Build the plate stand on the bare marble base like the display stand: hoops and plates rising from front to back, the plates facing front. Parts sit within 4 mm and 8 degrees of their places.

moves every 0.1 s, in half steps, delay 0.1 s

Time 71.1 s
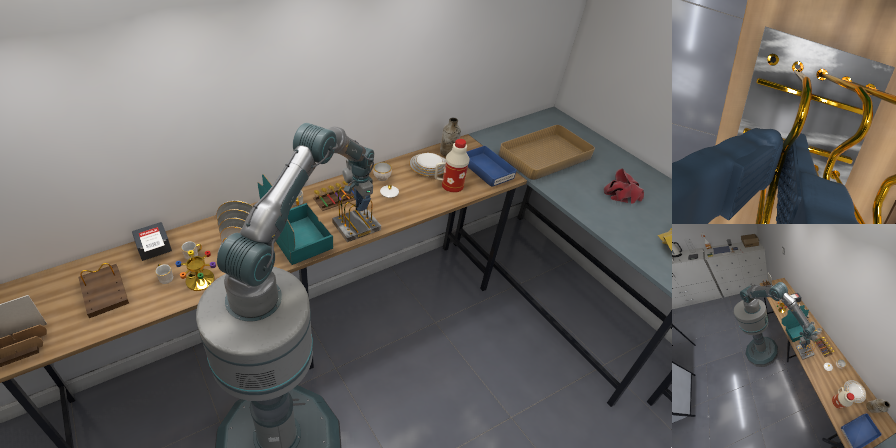C543 R526840641500600499456501590004e486717576

R496496498
R495496497
R495496497
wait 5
R497500496
R497504496
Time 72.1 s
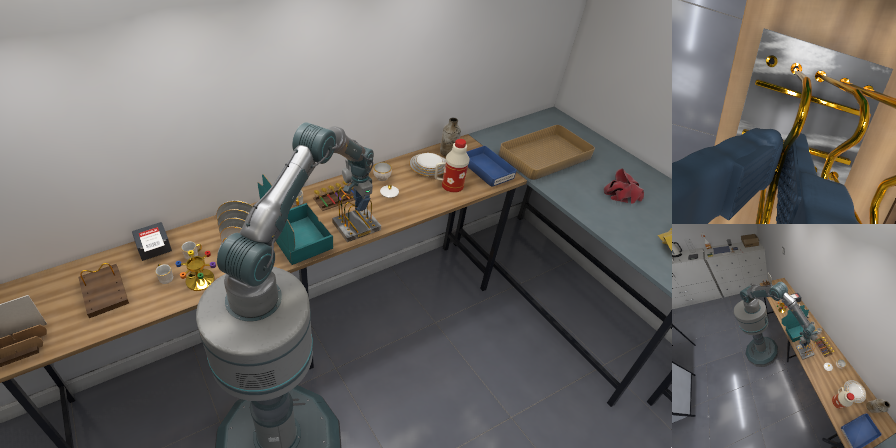C543 R525840641500600499456501590004e486717576

R497506496502500501500
R497508496
R497508496
R496510498
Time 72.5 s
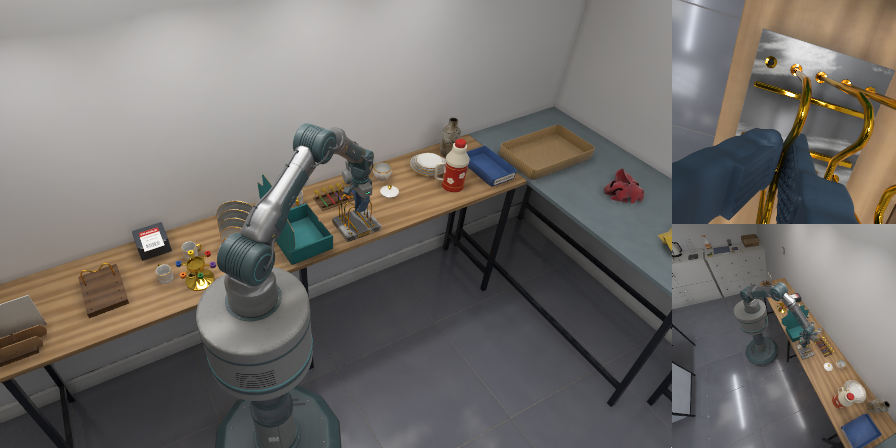C543 R525842641500600500456500590004e486718576

R498508499
R498508499
R499508497
R497508496
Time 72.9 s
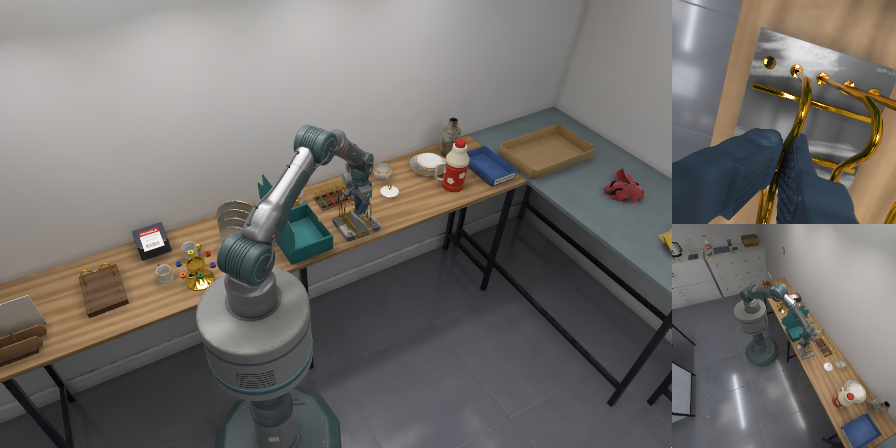C543 R525844641500600500456500590004e487720577

R497508496
R498508499
R498506499
hold
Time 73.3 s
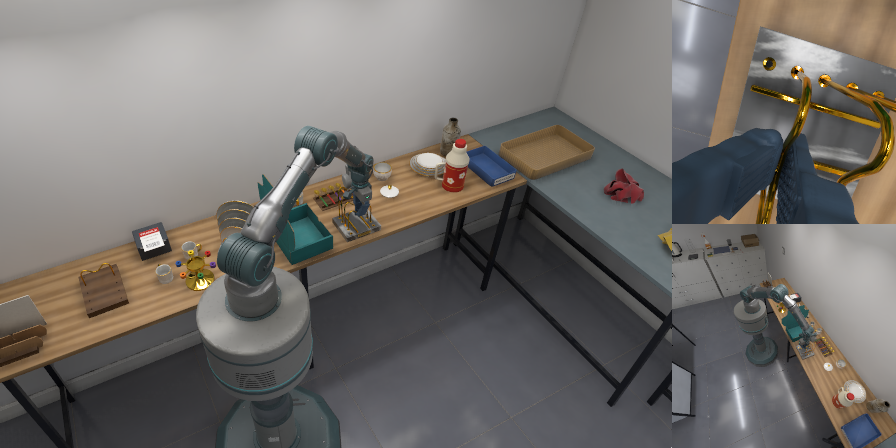C543 R525847641500600500456500590004e487721578

hold
R499498497500500500510
R499498497500500500505
hold
hold
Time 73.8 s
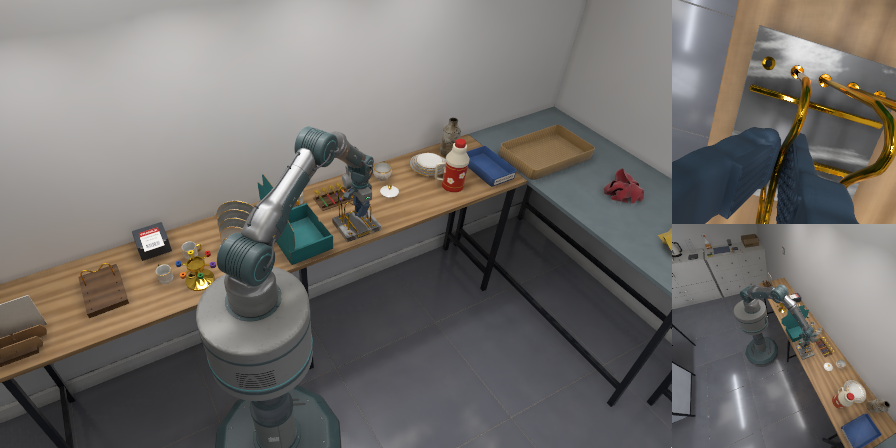C543 R525847641500600500456500590012e487722578

hold
hold
hold
R494484504
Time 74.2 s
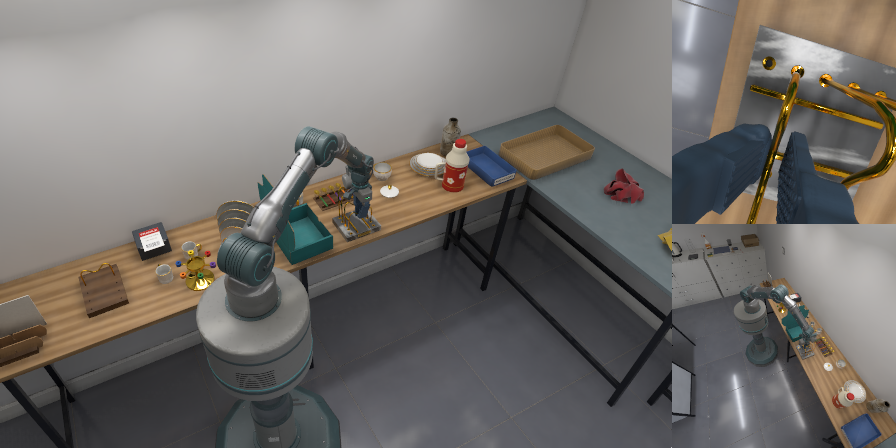C543 R525847641500600500456500590011e487722578

R490468511
R493444510
R496426500498498499509
R489410486496490494500
